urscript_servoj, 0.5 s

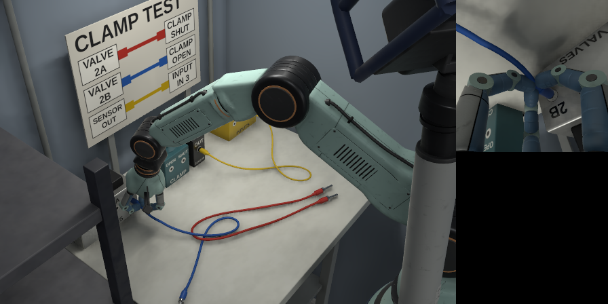R joints -19 45 77 -10 36 2, 617 201 46, 26 2 -96, 88 39 25, 1, tips 0 -4 131, 12 6 132, -7 3 131. Torso joints 274. Base. Camera -192 727 954, 55 -57 -62, -72 -70 0
servoj([-0.3287, 0.7785, 1.3484, -0.1769, 0.6298, 0.0423])
rq_move(253)
set_thumb([0.000, -0.004, 0.131])
set_index([0.012, 0.006, 0.132])
set_middle([-0.007, 0.003, 0.131])
set_torso([0.274])
set_base([0.000, 0.000, 0.0000])

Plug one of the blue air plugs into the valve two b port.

servoj([-0.3325, 0.7597, 1.3838, -0.1841, 0.6126, 0.0547])
rq_move(230)
set_thumb([0.000, 0.016, 0.116])
set_index([-0.013, -0.008, 0.109])
set_middle([0.012, -0.008, 0.110])
set_base([0.000, 0.000, -0.0002])
